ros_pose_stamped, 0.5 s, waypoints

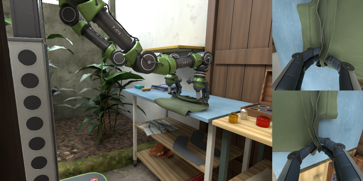R 728 -232 851, 44 11 -89, 87 22 45, 0, tips 0 -9 146, 12 6 147, -12 8 148. L 701 -28 853, 46 2 -89, -89 -4 -46, 0, tips 0 17 143, 12 0 145, -12 1 146. Base. Camera 11 -909 1073, 40 90 -18, 92 -40 0
right_pose: {position: {x: 0.7279, y: -0.2324, z: 0.8513}, orientation: {x: 0.598, y: 0.768, z: 0.181, w: 0.143}}
right_gripper: {position: 0.0000}
right_thumb: {thumb_x: 0.0000, thumb_y: -0.0090, thumb_z: 0.1462}
right_index: {index_x: 0.0115, index_y: 0.0062, index_z: 0.1473}
right_middle: {middle_x: -0.0115, middle_y: 0.0077, middle_z: 0.1477}
left_pose: {position: {x: 0.7007, y: -0.0280, z: 0.8528}, orientation: {x: -0.701, y: 0.673, z: -0.162, w: 0.170}}
left_gripper: {position: 0.0000}
left_thumb: {thumb_x: 0.0000, thumb_y: 0.0174, thumb_z: 0.1433}
left_index: {index_x: 0.0115, index_y: 0.0002, index_z: 0.1449}
left_middle: {middle_x: -0.0115, middle_y: 0.0012, middle_z: 0.1460}
base: {forward: 0.0000, left: 0.0000, turn_left: 0.000}

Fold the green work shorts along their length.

right_pose: {position: {x: 0.6999, y: -0.2353, z: 0.8764}, orientation: {x: 0.584, y: 0.749, z: 0.247, w: 0.193}}
right_thumb: {thumb_x: 0.0000, thumb_y: 0.0190, thumb_z: 0.1292}
right_index: {index_x: 0.0115, index_y: -0.0155, index_z: 0.1356}
right_middle: {middle_x: -0.0115, middle_y: -0.0156, middle_z: 0.1356}
left_pose: {position: {x: 0.6740, y: -0.0307, z: 0.8760}, orientation: {x: -0.682, y: 0.660, z: -0.219, w: 0.226}}
left_thumb: {thumb_x: 0.0000, thumb_y: -0.0026, thumb_z: 0.1343}
left_index: {index_x: 0.0115, index_y: 0.0147, index_z: 0.1365}
left_middle: {middle_x: -0.0115, middle_y: 0.0195, middle_z: 0.1355}
base: {forward: -0.0005, left: 0.0000, turn_left: 0.000}
